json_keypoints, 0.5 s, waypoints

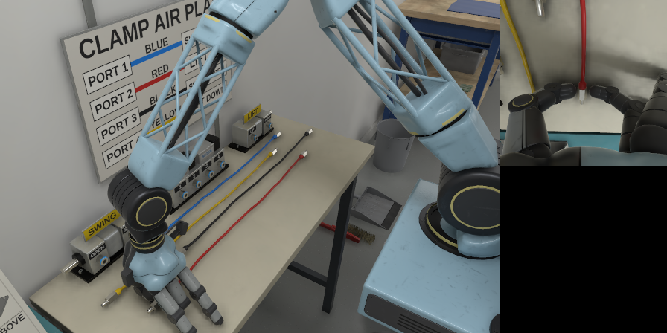R 529 370 4, 1 0 -100, -100 3 -1, 21, tips 0 -24 158, 30 124 157, 0 20 160, -30 124 158. Camera 90 716 726, 44 -68 -58, -84 -54 0
{"arm": {"points": [528.6, 370.0, 124.1, 549.5, 369.9, 4.3, 509.0, 371.0, 4.0], "thumb": [0.0, -24.1, 157.8], "index": [30.3, 124.1, 157.5], "middle": [0.0, 19.7, 160.0], "ring": [-30.3, 123.9, 157.6]}}

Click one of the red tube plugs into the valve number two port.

{"arm": {"points": [527.5, 370.4, 126.2, 543.3, 370.5, 6.3, 514.4, 371.2, 6.0], "thumb": [0.0, -20.4, 157.0], "index": [30.3, 125.0, 157.1], "middle": [0.0, 14.7, 159.4], "ring": [-30.3, 124.8, 157.3]}}
